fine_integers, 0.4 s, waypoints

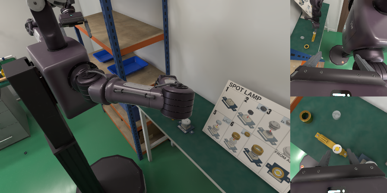R 448 -199 871, 34 22 -91, 55 -83 0, 53. L 199 179 1283, -13 -59 -80, -99 5 12, 110. Base. Camera -88 -788 1621, 43 65 -63, 78 -62 -11
44790,-19880,87052,-28380,-8535,-5998,5304,19942,17898,128252,17957,-18246,4736,11000,0,0,0

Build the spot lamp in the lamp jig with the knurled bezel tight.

44816,-19044,85932,-28285,-8741,-5972,5304,19861,17840,128248,17948,-18245,4746,11000,5,7,0
